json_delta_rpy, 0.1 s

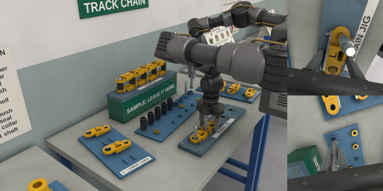R 664 -252 131, 1 0 -100, -100 -5 -1, 15. L 379 32 38, -1 0 -100, -100 -4 1, 62. Base. Camera -113 947 667, 64 -65 -42, -73 -68 -4

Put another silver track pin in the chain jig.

{"right": {"position": {"x": -23.6, "y": 11.9, "z": 3.4}, "grip": 0.00}, "left": {"position": {"x": 1.1, "y": 0.5, "z": 20.4}}}
